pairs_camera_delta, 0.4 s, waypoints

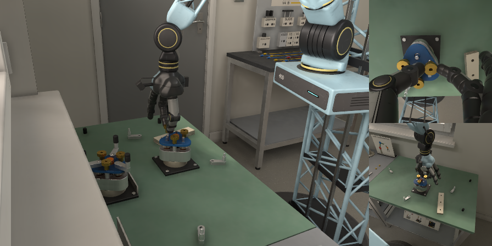R -54 2 1067, -3 91 40, -37 -38 84, 19, tips 0 -22 175, 30 95 177, 0 21 178, -30 96 176. Base. Camera 562, 2 -92 -40

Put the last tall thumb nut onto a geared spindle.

position x=+0 y=+10 z=+4 grip=-15 thumb thumb_x=+0 thumb_y=+13 thumb_z=-5 index index_x=+0 index_y=+0 index_z=+0 middle middle_x=+0 middle_y=-22 middle_z=-9 ring ring_x=+0 ring_y=+0 ring_z=+0 | base forward=+0 left=+0 turn_left=+0.0
